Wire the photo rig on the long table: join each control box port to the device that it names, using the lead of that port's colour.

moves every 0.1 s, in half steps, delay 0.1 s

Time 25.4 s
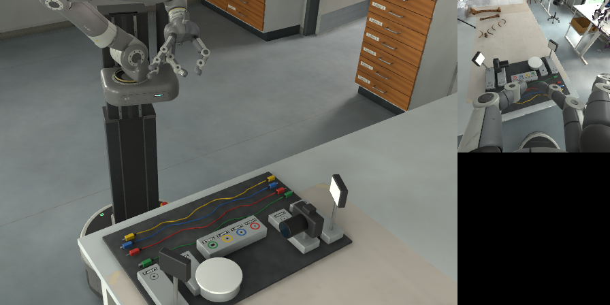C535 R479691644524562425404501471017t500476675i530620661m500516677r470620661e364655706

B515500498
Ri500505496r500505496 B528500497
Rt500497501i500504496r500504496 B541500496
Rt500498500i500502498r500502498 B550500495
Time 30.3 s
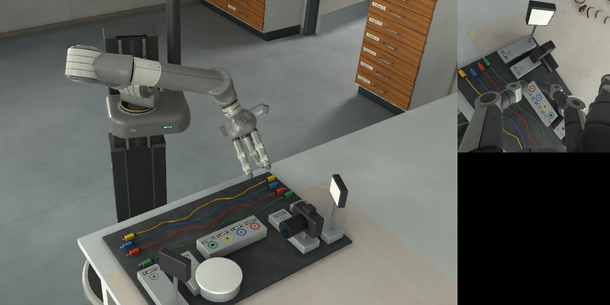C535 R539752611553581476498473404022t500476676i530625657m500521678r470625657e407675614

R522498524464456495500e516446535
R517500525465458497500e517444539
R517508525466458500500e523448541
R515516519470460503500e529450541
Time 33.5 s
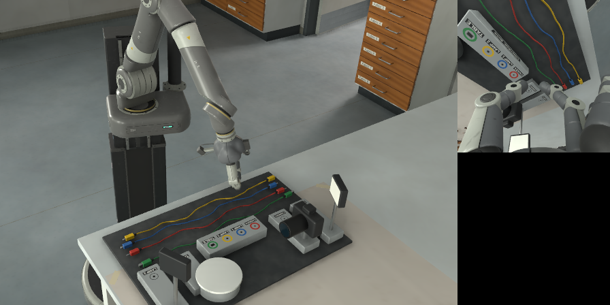C535 R519773612523597504502495600022t500476676i530625657m500521678r470625657e455638663

R475488488493470510500e510498516
R476488488495472509500e508498515
R476486490495474509500e506498513
R478486491494474511500e506498513
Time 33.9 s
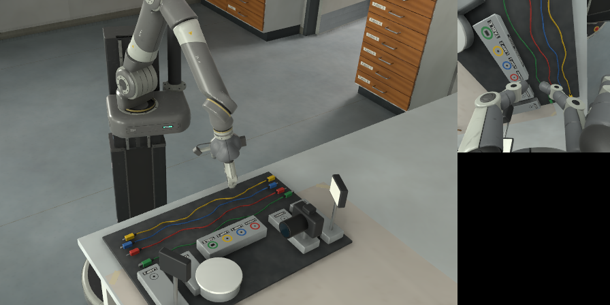C535 R513770610514599504478500598022t500476676i530625657m500521678r470625657e457638666

R480486491495476509500e505498512
R482488492496480507500e505498512
R483488493498482508500e505498510
R483488493498482508500e504500508
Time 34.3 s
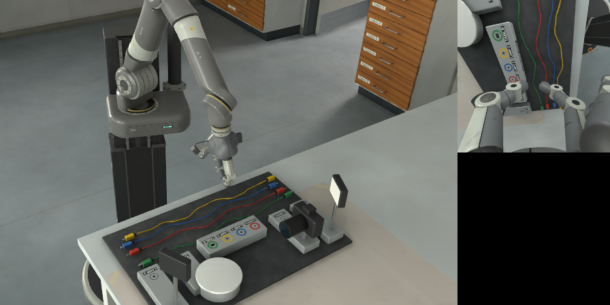C535 R509767607508600502461501592022t500476676i530625657m500521678r470625657e458637669

R485490493498484508500e502500507
R487490494498486506500e502498507
R491490495499488504500e502498507
R490492497499492504500e502498507
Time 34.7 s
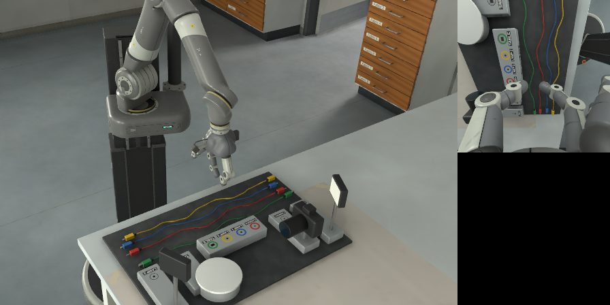C535 R505765606503600501449501586022t500476676i530625657m500521678r470625657e458637671

R492494498499494504500
R494496498499494502500
R496498499499496502500
hold
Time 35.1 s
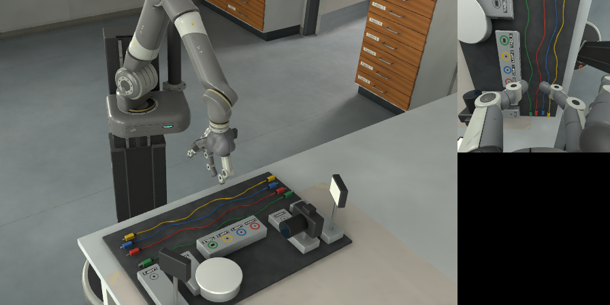C535 R504763605501600500444500583022t500476676i530625657m500521678r470625657e458637672

hold
R490508491497500501500
R478518478496500505500
R465528466493500510500e530514493
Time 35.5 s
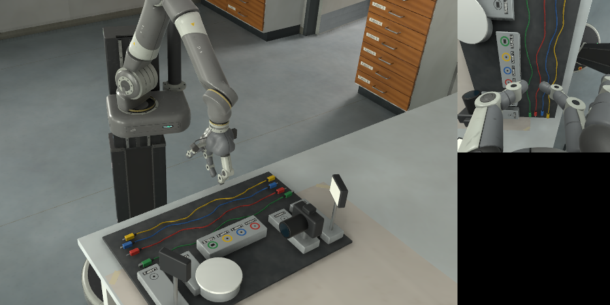C535 R503764604499600499443500582022t500476676i530625657m500521678r470625657e459637672

R457536457490500511500e547520496
R450544452489500513500e560526496
R444548446488500517500e573536496
R441548443486500517500e581544497
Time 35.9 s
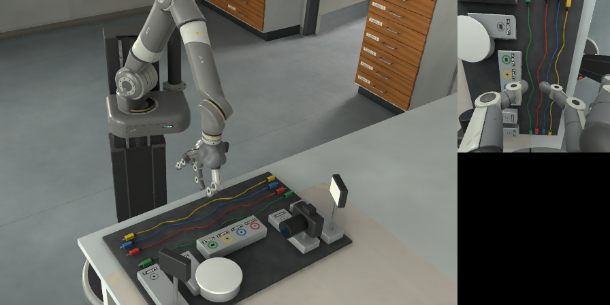C535 R493772595491599493443500582022t500476676i530625657m500521678r470625657e468641670

R443548444486500517500e583552497
R441548443486500517500e586562494
R441550443486500517500e587572492
R441550443486500517500e583580489
